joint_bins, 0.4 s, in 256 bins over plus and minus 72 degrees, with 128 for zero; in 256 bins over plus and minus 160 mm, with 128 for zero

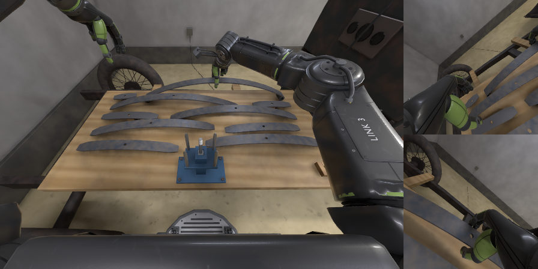R joints 98 11 -100 52 72 -58 48, 707 -70 108, 6 0 -100, 100 2 6, 42, tips 15 16 125, 24 74 125, 6 74 125, -10 40 66, -22 39 60. L joints 117 48 -90 83 84 -82 36, 574 279 281, 0 0 -100, -100 -1 0, 63, tips 15 -8 124, 24 -86 125, 6 -86 125, -10 -40 66, -21 -39 60. Torso joints 306. Base. Head 0 52. Camera 99 1 467, 61 0 -79, 0 -100 0

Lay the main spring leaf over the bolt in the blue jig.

128 128 128 128 128 128 128 83 128 134 128 128 129 128 128 127 128 128 128 128 128 128 128 128 128 128 128 128 128 128 168 128 128 128 128 128 128 128 128 128 128 128 128 128 128 128 128 128 128 128 128 128
